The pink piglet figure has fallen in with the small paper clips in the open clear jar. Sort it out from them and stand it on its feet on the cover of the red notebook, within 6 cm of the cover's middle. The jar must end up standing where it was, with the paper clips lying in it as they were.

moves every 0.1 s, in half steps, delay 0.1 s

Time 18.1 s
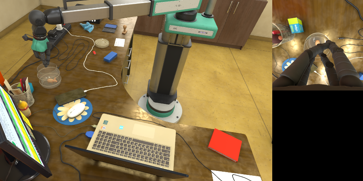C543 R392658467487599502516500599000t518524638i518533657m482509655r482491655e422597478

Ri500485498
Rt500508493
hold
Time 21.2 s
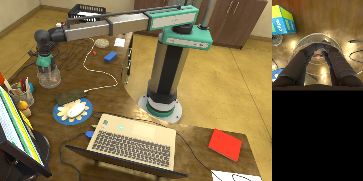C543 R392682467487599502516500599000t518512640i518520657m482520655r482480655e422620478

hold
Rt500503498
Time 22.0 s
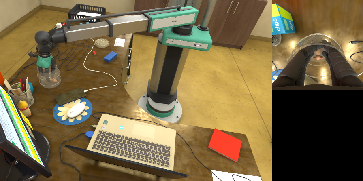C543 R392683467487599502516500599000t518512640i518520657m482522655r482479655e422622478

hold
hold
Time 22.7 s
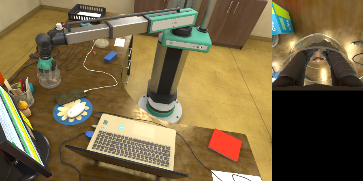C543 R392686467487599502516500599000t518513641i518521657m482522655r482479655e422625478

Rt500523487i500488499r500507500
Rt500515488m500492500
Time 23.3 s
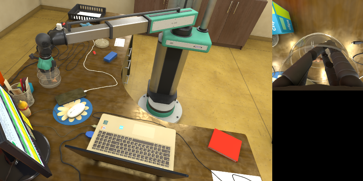C543 R392686467487599502516500599000t518525641i518535658m482518657r482483657e422625478

Rt500496501
Rt500496501r500509498
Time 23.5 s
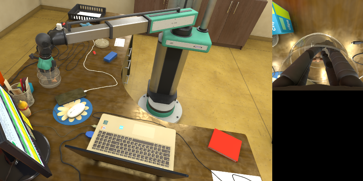C543 R392686467487599502516500599000t518518644i518528658m482518657r482483657e422625478

Rt500497500
Ri500484498m500494499r500505499
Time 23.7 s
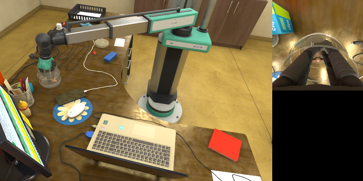C543 R392686467487599502516500599000t518515645i518525658m482518657r482483657e422625478

Rt500498500
Rt500498500
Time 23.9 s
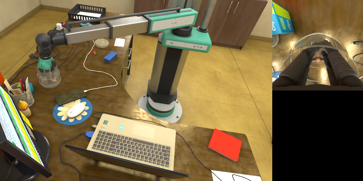C543 R392686467487599502516500599000t518513645i518523658m482518657r482483657e422625478

Rt500498500m500494499
Rt500499499
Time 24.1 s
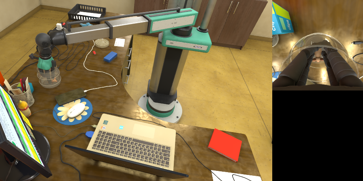C543 R392686467487599502516500599000t518511645i518522658m482518657r482483657e422625478

Rt500501498m500496499r500503500
hold
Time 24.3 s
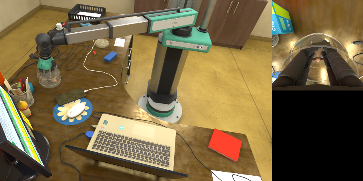C543 R392686467487599502516500599000t518510645i518520658m482518657r482483657e422625478

hold
R500492500t500505496e500492500
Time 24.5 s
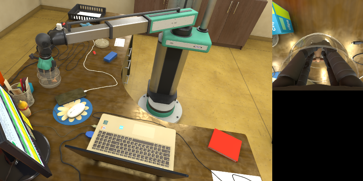C543 R392686467487599502516500599000t518509644i518520657m482518657r482482657e422625478

R500480500t500506495e500480500
R500464500e500466500
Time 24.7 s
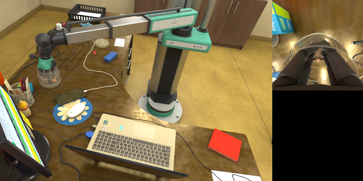C543 R392685467487599502516500599000t518510643i518520657m482518657r482482657e422624478

R500452500t500506495e500458500
R500444500t500504498e503456499
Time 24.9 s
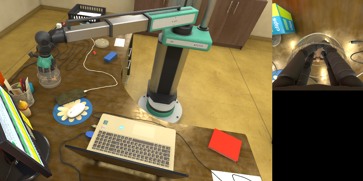C543 R392682467487599502516500599000t518510643i518520657m482518657r482482657e422621478

R500442500e503456499
R500444500e500456500
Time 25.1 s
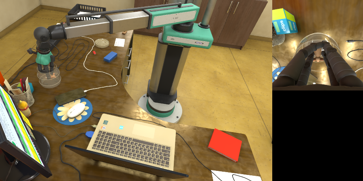C543 R392676467486599502516500599000t518510642i518520657m482518657r482482657e422615478

R500444500e500456500
R500444500e500456500
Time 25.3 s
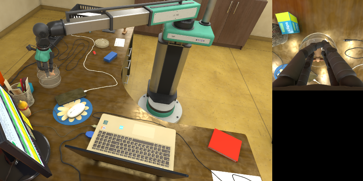C543 R392671467486599502516500599000t518509643i518519657m482518657r482482657e422610478

R500444500e500458500
R500444500e500458500
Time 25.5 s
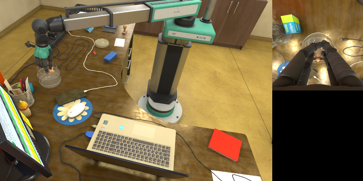C543 R392666467486599502516500599000t518509643i518519657m482518657r482482657e422605478

R500444500e500456500
R500450500e497458501
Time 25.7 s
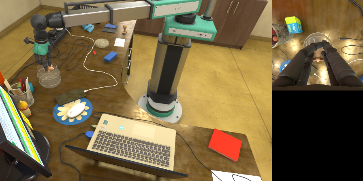C543 R392661467486599502516500599000t518509643i518519657m482518657r482482657e422600478

R500462500e496462500
R500480500e496480500
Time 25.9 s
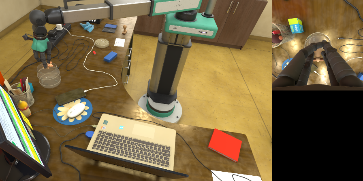C543 R392656467486599502516500599000t518510643i518519657m482518657r482482657e422595478

hold
hold
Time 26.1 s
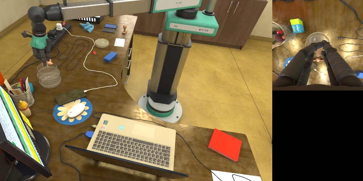C543 R392654467486599502516500599000t518510643i518519657m482518657r482482657e422593478

R512502495500498500500
R526500489
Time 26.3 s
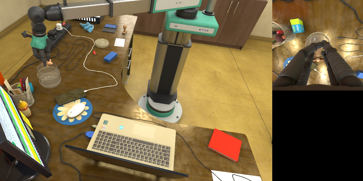C543 R392654467487599502516500599000t518510643i518519657m482518657r482482657e422593478

R542498482499496502500
R553498477498494504500
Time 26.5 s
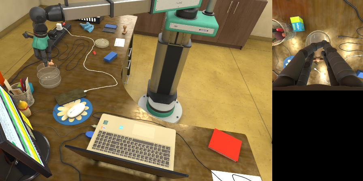C543 R395654466487599502515500599000t518510643i518519657m482518657r482482657e425593477

R569498473494492506500
R581498468491490509500
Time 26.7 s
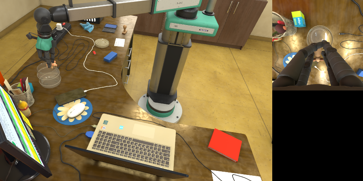C543 R400654463485599501513501599000t518510643i518519657m482518657r482482657e431593475

R592494463488488509500
R596492461486488513500
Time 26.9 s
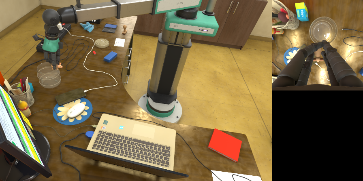C543 R409653460482598497509505599000t518510643i518519657m482518657r482482657e441593475

R599490460483488514500
R600490461483486514500
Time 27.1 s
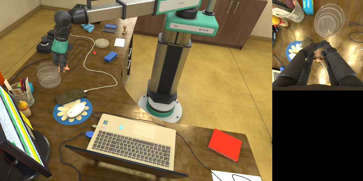C543 R419653455477597491504510599000t518509643i518519657m482518657r482482657e454593475

R598488462484486512500
R599488460483486511500
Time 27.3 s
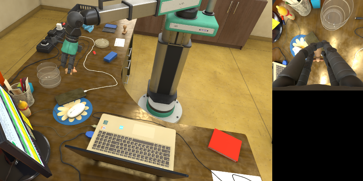C543 R430651450473595484498516599000t518509643i518519657m482518657r482482657e467593475

R597488459486486509500
R598492462491486504500
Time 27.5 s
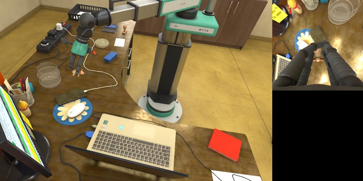C543 R441650446470592477492522597000t518509643i518519657m482518657r482482657e479593476

R597496459495484502500
R597500459497484501500
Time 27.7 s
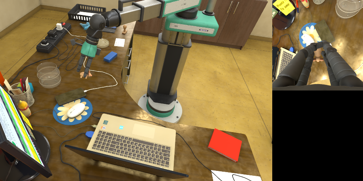C543 R452649441469591472487525596000t518509643i518519657m482518657r482482657e489593475

R598500457500486500500
R597500459501486498500
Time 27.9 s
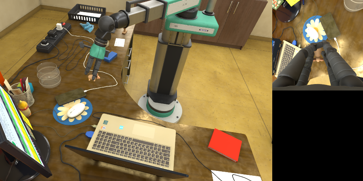C543 R463649437471591469480526595000t518510643i518519657m482518657r482482657e499593473

R597500459501484498500
R597502459501484498500
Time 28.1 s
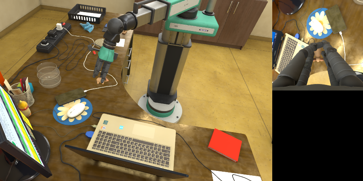C543 R474649432472591468476525594000t518510643i518519657m482518657r482482657e507593470

R597502459498484499500
R595500458498484499500
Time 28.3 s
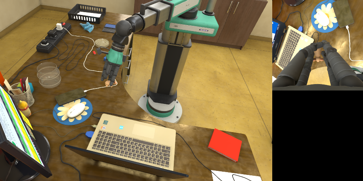C543 R485649427475591467470525592000t518510643i518519657m482518657r482482657e516593467

R597500459501484498500
R597500459501484498500
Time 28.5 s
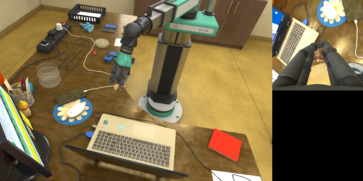C543 R496649423477591465464525590000t518510643i518519657m482518657r482482657e524593465

R597500459500484500500
R597500459500484500500
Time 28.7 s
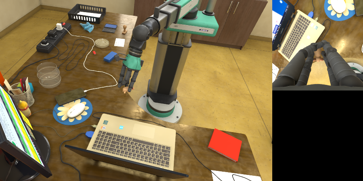C543 R506649418479591464459525588000t518510643i518519657m482518657r482482657e532593461

R597500459498482499500
R597500459499482497500
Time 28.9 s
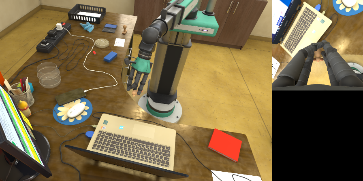C543 R517649413481591463454525585000t518510643i518519657m482518657r482482657e540593458

R597500459501484498500
R597500459500484500500
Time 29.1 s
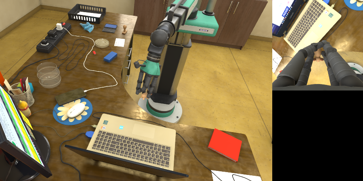C543 R528649409484591462448525582000t518510643i518519657m482518657r482482657e548593455

R597500459498482499500
R597500459498482499500
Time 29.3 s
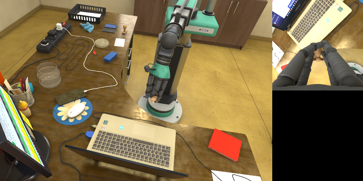C543 R539649404486591461443525579000t518509643i518519657m482518657r482482657e556593452

R598500457500484500500
R598500457500484500500
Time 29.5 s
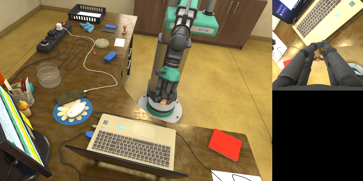C543 R550649400488591460438525575000t518509643i518519657m482518657r482482657e564593448

R595502458503484499500
R595506458507484499500
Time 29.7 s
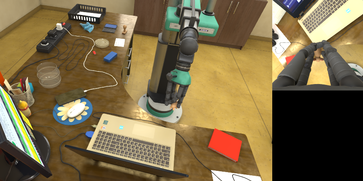C543 R561649395490591460434524571000t518509643i518519657m482518657r482482657e572593444

R598510457512484499500
R598512457514486499500
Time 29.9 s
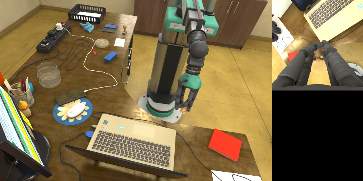C543 R571649390493592462430523567000t518509643i518519657m482518657r482482657e580593439

R596512456518486501500
R596512456520486501500
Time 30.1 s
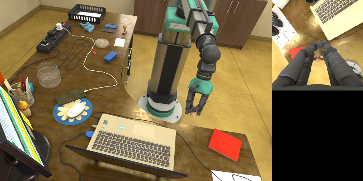C543 R582651386495594466426519564000t518510643i518519657m482518657r482482657e588593431

R599510456520486504500
R598508457520486504500
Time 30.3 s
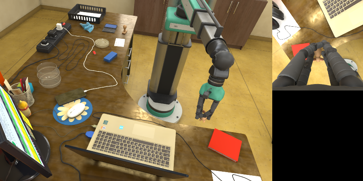C543 R593652381495596473422514562000t518510643i518519657m482518657r482482657e597593423

R593506459516488504500
R583502463512488502500
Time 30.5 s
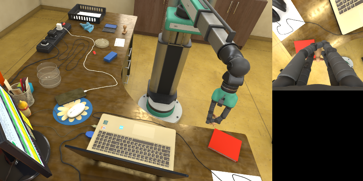C543 R604653377494598480419507558000t518510643i518519657m482518657r482482657e607593414

R571502470510490503500
R559502475505492503500
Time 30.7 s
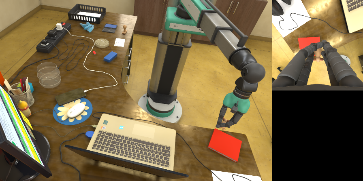C543 R613654373494599485416503555000t518510643i518519657m482518657r482482657e615593407

R544500481504494502500
R530500487
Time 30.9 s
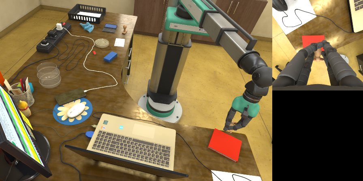C543 R620654370493599487415501552000t518510643i518519657m482518657r482482657e622593403

R515500492501498498500
hold
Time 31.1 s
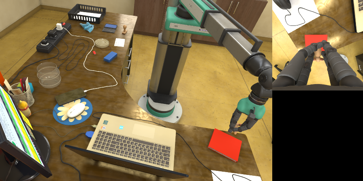C543 R624654368493599488414500551000t518510643i518519657m482518657r482482657e625593400

hold
R500500500
